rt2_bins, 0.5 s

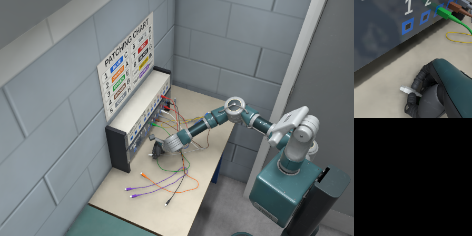R 655 104 -1, 18 43 -88, 72 -67 -18, 1, tips 18 34 106, 19 57 108, 6 43 68, -10 41 61, -22 40 55. Base. Camera -102 791 1345, 46 -52 -72, -72 -69 4

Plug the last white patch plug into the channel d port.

0 127 130 128 113 94 128 255 128 128 128 128 128 128 128 128 128 128 128 128 128 128 128 128 128 128
